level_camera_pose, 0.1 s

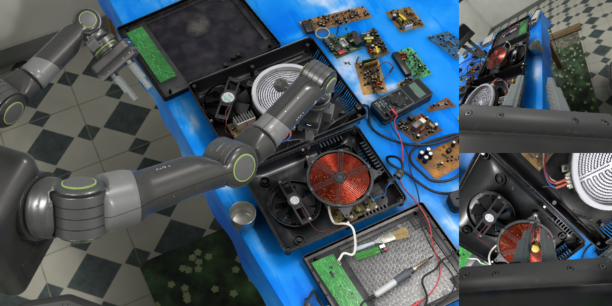R 172 1533 1077, 0 100 0, 31 0 95, 14. L -246 1475 1168, 62 46 -64, -76 54 -36, 35. Camera 1699, -1 83 55, 100 2 0
R543883519500600500531500595014 L439869542562546436424554464035

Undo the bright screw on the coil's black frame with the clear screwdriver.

R543883519500600500573500568000
